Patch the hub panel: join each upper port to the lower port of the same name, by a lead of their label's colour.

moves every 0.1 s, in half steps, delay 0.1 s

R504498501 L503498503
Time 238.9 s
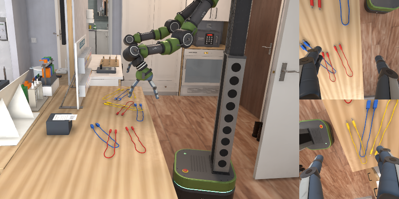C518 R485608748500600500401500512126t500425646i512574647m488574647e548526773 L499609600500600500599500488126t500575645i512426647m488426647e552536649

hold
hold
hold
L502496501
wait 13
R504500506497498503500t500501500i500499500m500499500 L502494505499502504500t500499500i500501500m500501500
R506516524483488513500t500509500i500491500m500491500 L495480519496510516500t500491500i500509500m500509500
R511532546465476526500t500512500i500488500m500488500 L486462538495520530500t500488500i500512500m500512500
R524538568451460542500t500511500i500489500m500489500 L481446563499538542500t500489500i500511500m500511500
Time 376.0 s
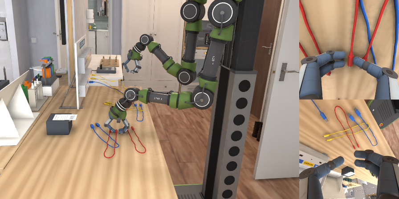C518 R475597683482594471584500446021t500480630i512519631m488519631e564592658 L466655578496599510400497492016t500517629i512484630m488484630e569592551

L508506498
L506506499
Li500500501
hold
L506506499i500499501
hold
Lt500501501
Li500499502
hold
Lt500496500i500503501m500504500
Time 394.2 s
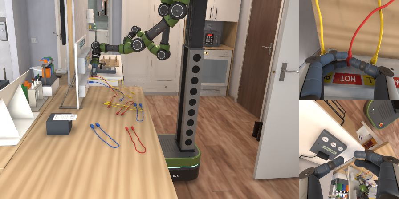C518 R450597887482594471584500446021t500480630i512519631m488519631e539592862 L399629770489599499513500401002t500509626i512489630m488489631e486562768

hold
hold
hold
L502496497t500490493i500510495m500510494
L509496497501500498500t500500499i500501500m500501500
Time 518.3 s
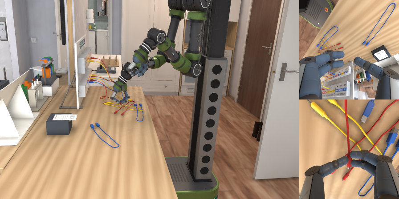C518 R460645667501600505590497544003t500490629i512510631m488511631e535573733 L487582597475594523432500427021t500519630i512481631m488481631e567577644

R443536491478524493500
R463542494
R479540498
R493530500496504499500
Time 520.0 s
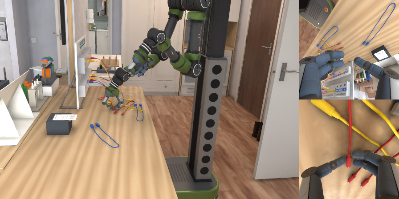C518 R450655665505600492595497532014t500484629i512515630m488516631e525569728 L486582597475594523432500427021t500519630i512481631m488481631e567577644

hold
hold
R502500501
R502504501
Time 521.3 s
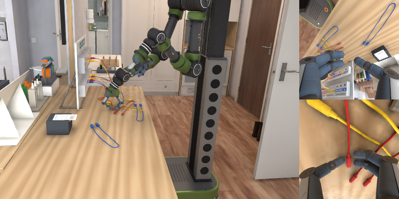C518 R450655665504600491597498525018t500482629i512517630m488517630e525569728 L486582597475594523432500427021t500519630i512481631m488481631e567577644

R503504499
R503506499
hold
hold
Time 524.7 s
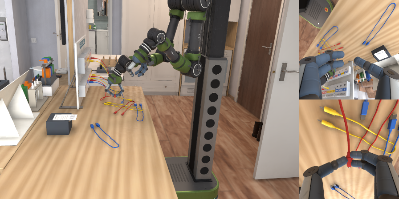C518 R453633670503600491599498513005t500488628i512510630m488510630e533573734 L486582597475594523432500427021t500519630i512481631m488481631e567577644

R533388599501536498500
R531398612503538499500
R528410624503540499500
R525418632503544499500
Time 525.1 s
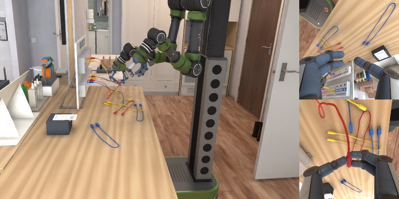C518 R458615686501600490600498493005t500488628i512510630m488510630e541576742 L486582597475594523432500427021t500519630i512481631m488481631e567577644

R522424637503546499500
R518430639503548499500
R514434641503550499500
R508440643503552499500
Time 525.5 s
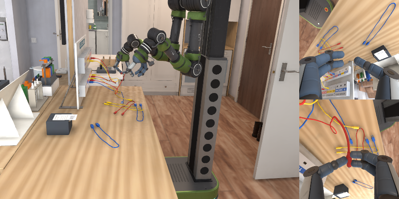C518 R461603707499600491595498469005t500488628i512510630m488510630e547577749 L486582597475594523432500427021t500519630i512481631m488481631e567577644

R502444645503552499500
R493448647503552499500
R485454649503552499500
R476460648503552499500
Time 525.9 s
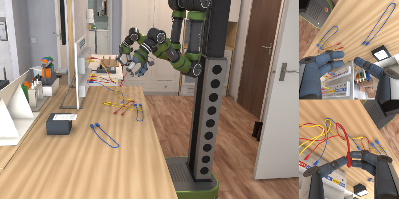C518 R461594732496600492581498441005t500488628i512510630m488510630e550577752 L486582597475594523432500427021t500519630i512481631m488481631e567577644

R466464648503552499500
R457468647503552499500
R448474646503550499500
R436480643503548499500
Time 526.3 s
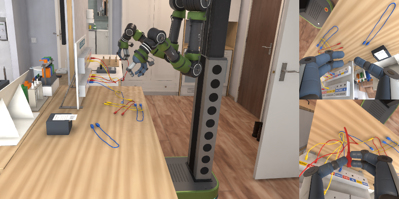C518 R456589752495600494564498423005t500488628i512510630m488510630e545577752 L486582597475594523432500427021t500519630i512481631m488481631e567577644

R422484635503546499500
R408488624503544499500
R392492608503542499500
R380498590503540499500
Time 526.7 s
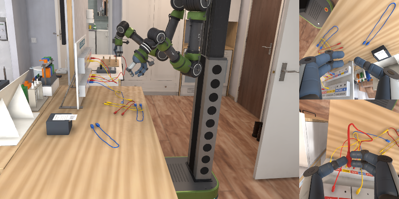C518 R443587773494600495543498410005t500488628i512510630m488510630e531574754 L486582597475594523432500427021t500519630i512481631m488481631e567577644

R366504567503536499500
R362512548503534499500
R366516531503526502500
R380520521503520502500
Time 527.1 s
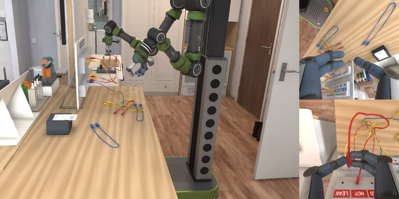C518 R419589784495600498522499403005t500488628i512510630m488510630e506564759 L486582597475594523432500427021t500519630i512481631m488481631e567577644

R405520509502512501500
R431518502
R455514499
R474510499
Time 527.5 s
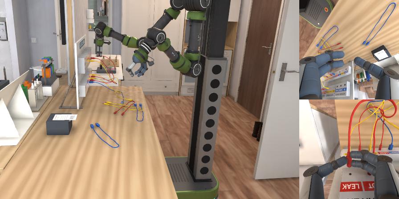C518 R407592785495600498517499402005t500488628i512510630m488510630e497558760 L486582597475594523432500427021t500519630i512481631m488481631e567577644

hold
hold
hold
hold
hold
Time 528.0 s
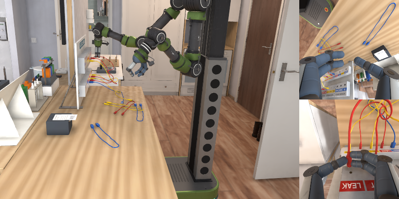C518 R404593785494600499517499401005t500488628i512510630m488510630e494556760 L486582597475594523432500427021t500519630i512481631m488481631e567577644

hold
R501498498
R502496497
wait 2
R503498499
hold
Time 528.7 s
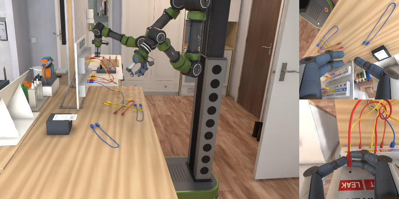C518 R404592785494600499517500401005t500488628i512510630m488510630e494556759 L486582597475594523432500427021t500519630i512481631m488481631e567577644

hold
R498498499t500512493i500490494m500490495
R492496497t500513491i500489493m500489494
R489494495502502501500t500514491i500488493
R486494496
R489498495m500488493
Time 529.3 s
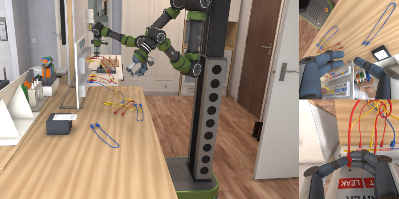C518 R403592784494600499517500401004t500489627i512510630m488510630e493555759 L486582597475594523432500427021t500519630i512481631m488481631e567577644

R491502496500500500500
R492504497
R494504498
R496504499
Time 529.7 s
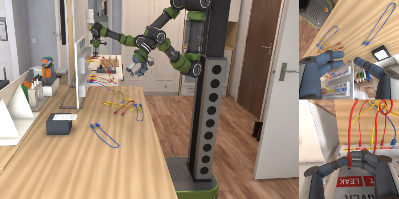C518 R401593784494600499516500401004t500489627i512510630m488510630e492554759 L486582597475594523432500427021t500519630i512481631m488481631e567577644

R497502501
R497500501
R497498501
R496496499
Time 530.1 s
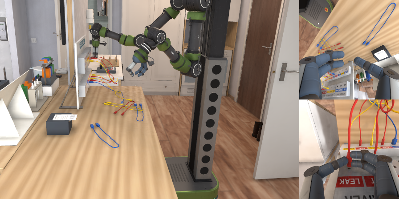C518 R400593784494600499517500401004t500489627i512510630m488510630e491553759 L486582597475594523432500427021t500519630i512481631m488481631e567577644

R494496498
R494496498
hold
hold
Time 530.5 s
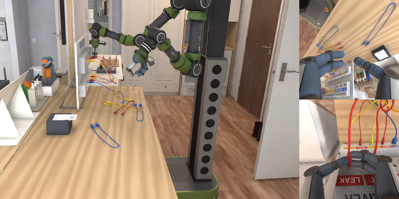C518 R399593784494600499516500401004t500489627i512510630m488510630e490552759 L487582597475594523432500427021t500519630i512481631m488481631e567577644

hold
R499498502t500515489i500486492m500486492
Rt500520484i500482489m500482489
R494500501i500482488m500482488
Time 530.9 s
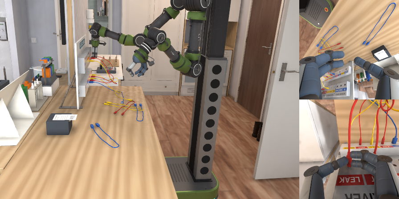C518 R399593784494600499516500401003t500490627i512510630m488510630e490552759 L486582597475594523432500427021t500519630i512481631m488481631e567577644

R486500500
R481498499
R479498498m500481488
R479498498i500481488
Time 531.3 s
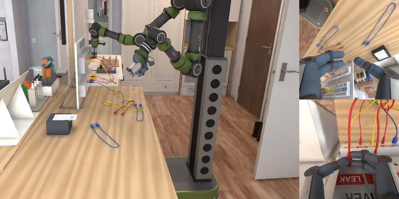C518 R398593784495600499516500401002t500491625i512510630m488511631e489551759 L487582597475594523432500427021t500519630i512481631m488481631e567577644

R486498500
R493496500
R500496500
hold
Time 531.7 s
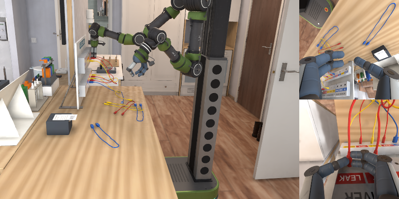C518 R397593784494600499517500401002t500491625i512510630m488510630e488551759 L487582597475594523432500427021t500519630i512481631m488481631e567577644

hold
R500496500
hold
hold
hold
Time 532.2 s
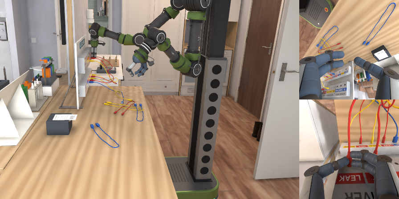C518 R398593784494600499517500401002t500491625i512510631m488510630e489551759 L486582597475594523432500427021t500519630i512481631m488481631e567577644

Rt500516488i500484489m500483489
Rt500506496i500493495m500493495
Rt500494502i500504499m500504499
Rt500489504i500508500m500508500
Rt500489504i500508500m500508500
Ri500507501
Rt500498501i500502500
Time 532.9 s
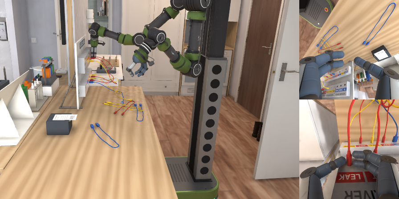C518 R397593784494600499517500401017t500482629i512517630m488517630e488551759 L486582597475594523432500427021t500519630i512481631m488481631e567577644

hold
R514488500
R532470502m500500501
R559454498m500499500
